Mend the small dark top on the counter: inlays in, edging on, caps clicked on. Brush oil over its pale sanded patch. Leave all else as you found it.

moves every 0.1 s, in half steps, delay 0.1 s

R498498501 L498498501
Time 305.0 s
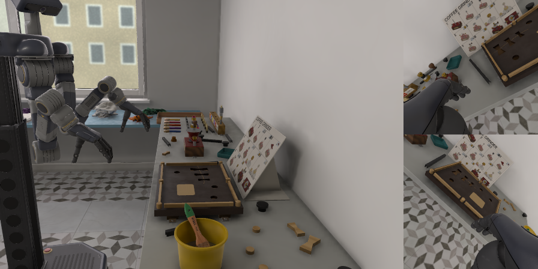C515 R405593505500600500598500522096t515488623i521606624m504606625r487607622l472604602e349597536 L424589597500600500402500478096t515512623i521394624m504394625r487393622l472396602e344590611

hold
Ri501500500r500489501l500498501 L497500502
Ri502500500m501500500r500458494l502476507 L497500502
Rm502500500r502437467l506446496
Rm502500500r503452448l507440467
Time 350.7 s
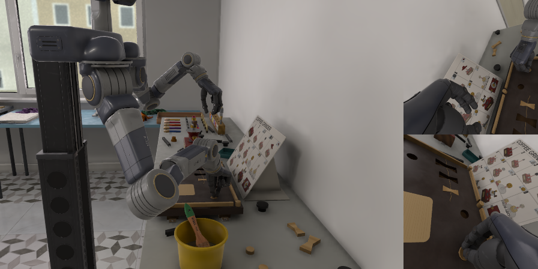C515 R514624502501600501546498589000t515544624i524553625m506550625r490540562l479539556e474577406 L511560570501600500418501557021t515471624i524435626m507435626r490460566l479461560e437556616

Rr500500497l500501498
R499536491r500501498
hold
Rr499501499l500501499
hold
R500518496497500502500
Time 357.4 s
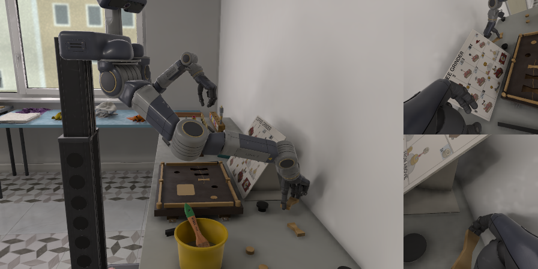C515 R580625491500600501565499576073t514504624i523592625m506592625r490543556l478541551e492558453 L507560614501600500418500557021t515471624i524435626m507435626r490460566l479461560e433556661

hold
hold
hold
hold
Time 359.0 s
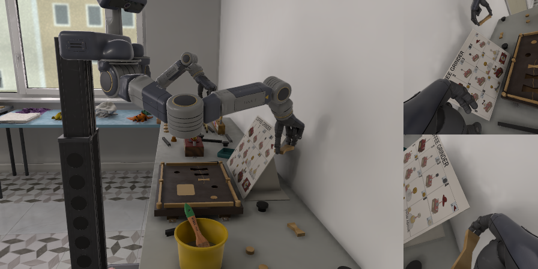C515 R570575498500600500570500571073t514504624i523592625m506592625r490543556l478541551e489538438 L507560615501600500418501557021t515471624i524435626m507435626r490460566l479461560e433556661

R386488567501520502500
R384498571501520502500e484490484
R385500572501520502500e497488495
R386504574501522502500e514492508
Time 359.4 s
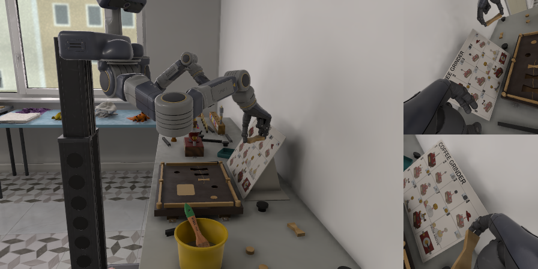C515 R545572513501600500580500560073t514504624i523592625m506592625r490543556l478541551e483536432 L507560615501600500418501557021t515471624i524435626m507435626r490460566l479461560e433556661

R390512577501524502500
R399526580501524502500
R408540584501524502500
R422554588501526502500
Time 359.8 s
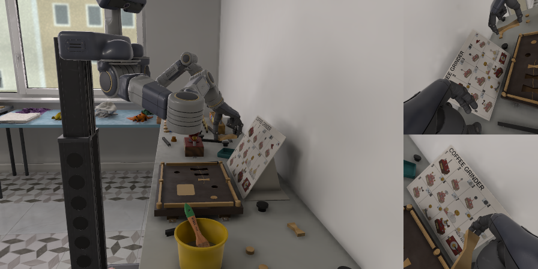C515 R523577530501600500589499545073t514504624i523592625m506592625r490543556l478541551e490536438 L507560615501600500418501557021t515471624i524435626m507435626r490460566l479461560e433556661

R434566592501528502500e567540625
R444576594499526503500e552546636
R450580592499526503500e530554638
R452586588500526500500e510558631
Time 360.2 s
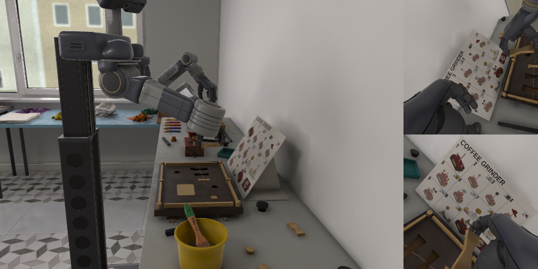C515 R510592551500600500596500526073t514504624i523592625m506592625r490543556l478541551e504545464 L507560615501600500418501557021t515471624i524435626m507435626r490460566l479461560e433556661

R453590581502524499500e493556618
R461592564502518499500e481554590
R472590547500514500500e476546563
R486572524e480532533
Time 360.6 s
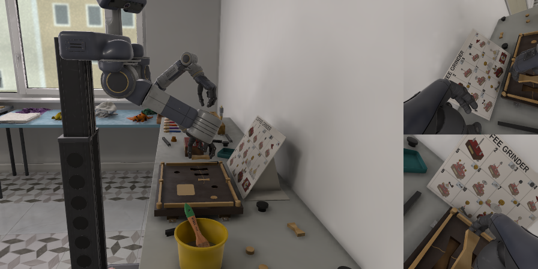C515 R501612567500600500599500510073t514504624i523592625m506592625r490543556l478541551e503557490 L507560615501600500418501557021t515471624i524435626m507435626r490460566l479461560e433556661

R495548508e488518507
R497522499503500501500
R498506497
hold
